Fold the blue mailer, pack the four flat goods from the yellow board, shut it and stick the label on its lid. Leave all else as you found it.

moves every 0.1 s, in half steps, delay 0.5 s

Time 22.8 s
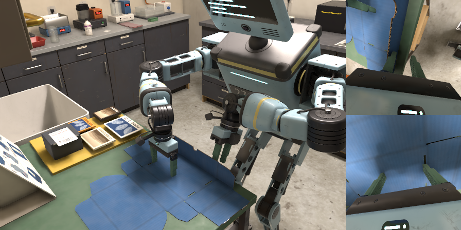C529 R489679471497600497436501577100e478618549 L538672464471593476571538559038e600611416

hold
L491494481
L481488464500502500500
L474488461
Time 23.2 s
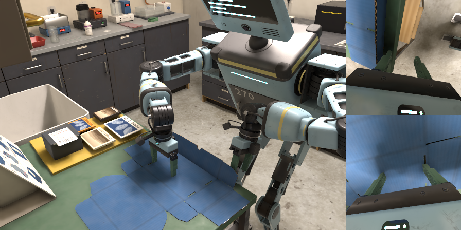C529 R489679471497600497436501577100e478618549 L554677459476595480573532561060e616613411

L469488466500502500500
L462486475
L456486486
L451488499e465486507
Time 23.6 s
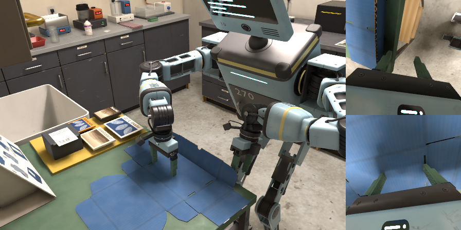C529 R489679471497600497436501577100e478618549 L553677457476595480573531561060e617613411

L453490509
L456492518500500500500
L459494526500500500492
L462498532
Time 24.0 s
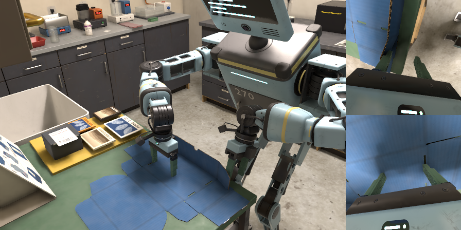C529 R489679471497600497436501577100e478618549 L547674450476595480574531560060e618612411

L469502537500500500475
L475504542
L483506541500500500475
L489504534
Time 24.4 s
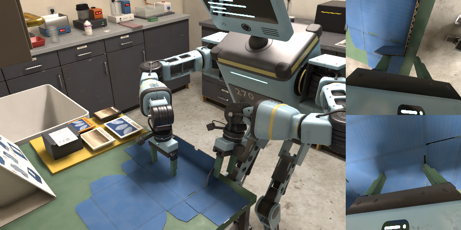C529 R489679471497600497436501577100e478618549 L537672452476595480574531560060e609610413

L491502523
L493502511
L497502505
Le500494500
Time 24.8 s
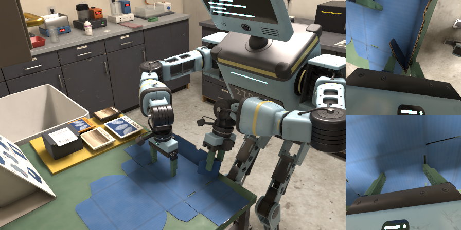C529 R489679471497600497436501577100e478618549 L530672461476595480574531560028e596611418

L500500500500502500494
L500500498500500500494
L502502500502500500495
L502502500502502500495
